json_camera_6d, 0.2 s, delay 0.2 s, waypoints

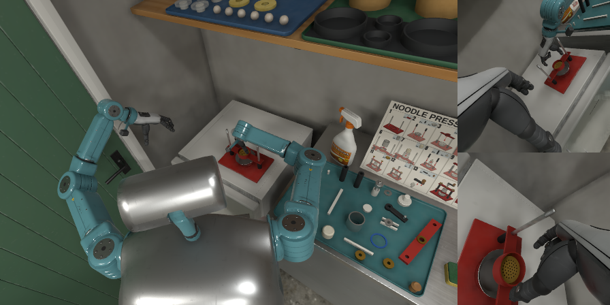R 63 -37 1219, 32 55 77, -38 -67 64, 56, tips 15 -3 124, 15 93 125, 6 44 75. L -283 -68 1058, 16 64 76, -83 50 -25, 96, tips 15 12 123, 21 -106 124, 4 -106 125. Base. Camera 986, -15 -64 -76
{"right": {"position": [0.063, -0.037, 1.219], "rotation": [-0.866, 0.499, 0.001, -0.384, -0.667, 0.638], "gripper": 0.056, "thumb": [0.015, -0.003, 0.124], "index": [0.015, 0.093, 0.125], "middle": [0.006, 0.044, 0.075]}, "left": {"position": [-0.283, -0.068, 1.058], "rotation": [0.538, 0.588, -0.605, -0.828, 0.502, -0.250], "gripper": 0.096, "thumb": [0.015, 0.012, 0.123], "index": [0.021, -0.106, 0.124], "middle": [0.004, -0.106, 0.125]}, "base": [0.000, 0.000, 0.000]}

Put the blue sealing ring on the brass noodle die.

{"right": {"position": [0.058, -0.078, 1.164], "rotation": [-0.866, 0.500, 0.000, -0.385, -0.667, 0.638], "gripper": 0.029, "thumb": [0.015, 0.016, 0.107], "index": [0.016, 0.074, 0.107], "middle": [0.006, 0.044, 0.075]}, "left": {"position": [-0.283, -0.068, 1.058], "rotation": [0.544, 0.581, -0.605, -0.824, 0.505, -0.256], "gripper": 0.096, "thumb": [0.015, 0.012, 0.123], "index": [0.021, -0.106, 0.124], "middle": [0.004, -0.106, 0.125]}, "base": [0.000, 0.000, 0.001]}
